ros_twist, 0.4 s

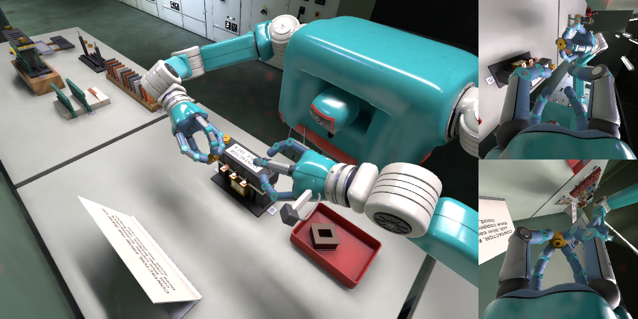R 469 -48 215, -1 92 -39, -14 38 91, 21, tips 0 -19 121, 18 0 120, 0 15 120, -17 0 120. L 421 70 253, 14 -91 -40, 76 -16 63, 38, tips 0 28 122, 23 0 121, 0 -23 121, -23 0 121. Base. Camera 670 288 588, -45 -55 -70, -79 61 3

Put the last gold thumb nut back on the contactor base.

right_twist: {linear: {x: -0.103, y: 0.101, z: 0.104}, angular: {x: 0.81, y: 0.01, z: 0.00}}
right_gripper: {position: 0.006}
right_thumb: {thumb_x: 0.000, thumb_y: 0.000, thumb_z: 0.000}
right_index: {index_x: 0.000, index_y: 0.000, index_z: 0.000}
right_middle: {middle_x: 0.000, middle_y: 0.000, middle_z: 0.000}
right_ring: {ring_x: 0.000, ring_y: 0.000, ring_z: 0.000}
left_twist: {linear: {x: 0.000, y: -0.049, z: 0.025}, angular: {x: -0.78, y: -0.38, z: -0.40}}
left_gripper: {position: 0.044}
left_thumb: {thumb_x: 0.000, thumb_y: 0.003, thumb_z: 0.003}
left_index: {index_x: 0.012, index_y: 0.000, index_z: 0.004}
left_middle: {middle_x: 0.000, middle_y: -0.011, middle_z: 0.003}
left_ring: {ring_x: -0.011, ring_y: 0.000, ring_z: 0.004}
cmd_vel: {linear: {x: 0.000, y: 0.000}, angular: {z: 0.000}}
